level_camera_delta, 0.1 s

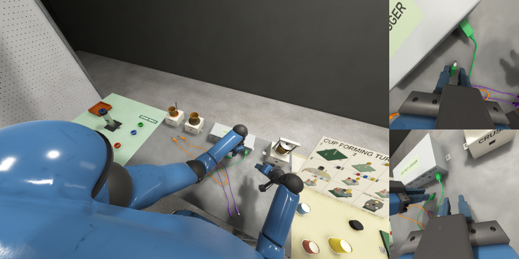R 368 708 292, -6 79 61, 79 41 -46, 23. L 250 755 414, 6 100 -1, 23 -2 -97, 25. Base. Camera 815, 0 78 63, 100 0 0

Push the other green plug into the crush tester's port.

R511488466507503514500 L507502499501509506500 B500500500
